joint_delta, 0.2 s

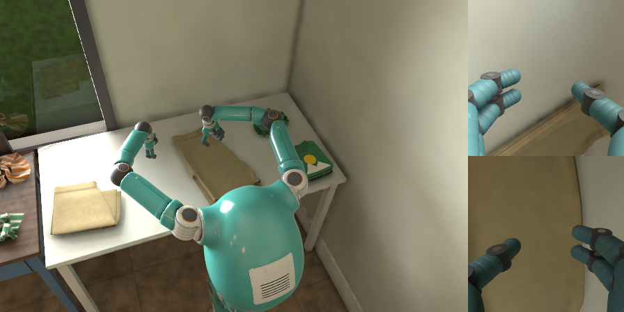R joints 121 42 -84 78 -87 93 -40, 583 -80 129, 10 -18 -98, 20 -96 19, 52, tips 0 -35 145, 12 34 147, -12 34 147. L joints 116 63 -92 76 -78 61 9, 673 210 97, 28 -17 -94, 84 -44 33, 52, tips 0 35 146, 12 -34 147, -12 -34 147. Torso joints 400. Base. Camera -685 434 1608, 58 -29 -76, -41 -91 4

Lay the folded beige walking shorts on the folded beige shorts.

R494516512505522500565501t500500500i500500500m500501500 L512501492532493515555501t500500500i500500500m500500501 B500500500
